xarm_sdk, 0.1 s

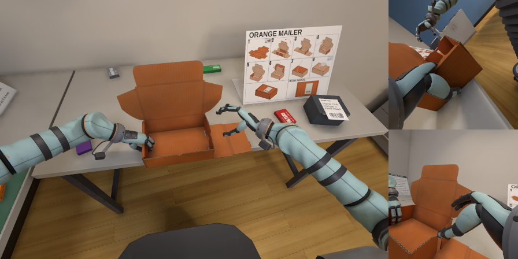R 458 -166 133, 23 76 -60, 86 13 49, 62, tips 13 2 105, 18 77 106, 3 77 105. L 463 108 15, 1 -17 -99, -4 99 -17, 4, tips 12 -32 103, 17 -49 104, 3 -49 105. Base. Head -8 49. Camera 107 -13 588, 59 -10 -80, -15 -99 1
right.set_servo_cartesian([458.1, -165.8, 133.5, 141.0, -39.0, 125.5])
right.set_gripper_position(652)
right.move_thumb(12.6, 2.4, 104.8)
right.move_index(18.0, 76.9, 105.8)
right.move_middle(3.2, 76.6, 105.2)
left.set_servo_cartesian([462.8, 108.4, 15.1, -170.4, 0.0, -177.7])
left.set_gripper_position(44)
left.move_thumb(12.4, -32.3, 103.4)
left.move_index(16.7, -49.0, 104.4)
left.move_middle(2.8, -49.2, 105.5)
base.move(0.0, 0.0, 0.0)
head.move(-8.5, 48.5)

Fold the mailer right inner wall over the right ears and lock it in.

right.set_servo_cartesian([456.1, -176.2, 138.3, 140.9, -30.0, 124.5])
right.set_gripper_position(655)
right.move_thumb(12.7, 2.4, 104.7)
right.move_index(17.9, 77.1, 105.8)
right.move_middle(3.1, 76.8, 105.2)
left.set_servo_cartesian([461.9, 109.3, 2.5, -171.2, 0.3, -177.7])
left.set_gripper_position(0)
left.move_thumb(14.5, -48.2, 96.7)
left.move_index(17.3, -39.8, 100.7)
left.move_middle(3.4, -41.7, 102.2)
